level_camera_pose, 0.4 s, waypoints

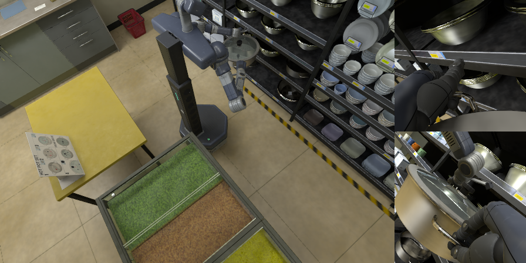R 169 1325 1282, 11 82 57, 6 -57 82, 0, tips 15 45 123, 24 49 125, 5 43 121, -10 43 56, -22 42 51. L 231 1361 1684, 26 94 20, -5 22 -98, 0, tips 58 -99 78, 23 -55 89, 5 -55 84, -12 -51 83, -29 -52 77. Base. Camera 2163, -12 88 47, 99 13 0
R542831571511582557506443582000t500500500i500500500m500500500r500500500l500500500 L558840671526594520495522402000t500500500i500500500m500500500r500500500l500500500 B500500500

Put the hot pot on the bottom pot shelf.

R542842570511582556506443582000t504537478i493479489m499489492 L558850671526594521495523403000i500500499m500500501l500500499
